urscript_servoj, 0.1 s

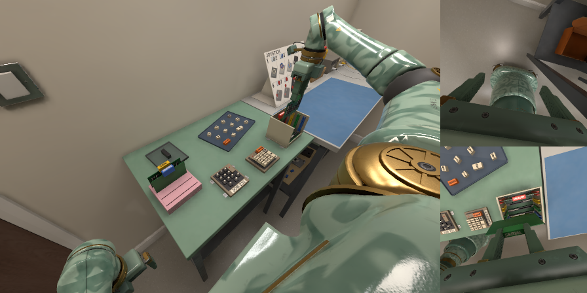R joints 92 92 -68 76 -141 132 -64, 344 -662 1071, 1 1 -100, -3 -100 -1, 39. L joints 10 -4 -30 113 66 -158 98, 341 72 781, 0 0 -100, 0 -100 0, 110. Torso joints 318. Base. Head -44 44. Camera 133 -58 1357, 52 -50 -70, -69 -72 0
servoj([1.5999, 1.6143, -1.1900, 1.3250, -2.4644, 2.3083, -1.1110]) # right
rq_move(165) # right
servoj([0.1683, -0.0722, -0.5239, 1.9689, 1.1467, -2.7557, 1.7020]) # left
rq_move(0) # left
set_torso([0.318])
set_base([0.000, 0.000, 0.0000])
set_head([-0.7665, 0.7686])

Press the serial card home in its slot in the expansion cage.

servoj([1.5814, 1.5891, -1.1829, 1.2176, -2.4950, 2.2896, -1.1883]) # right
rq_move(188) # right
servoj([0.1679, -0.0724, -0.5236, 1.9690, 1.1469, -2.7566, 1.7021]) # left
set_base([0.000, 0.000, 0.0001])
set_head([-0.7647, 0.7693])
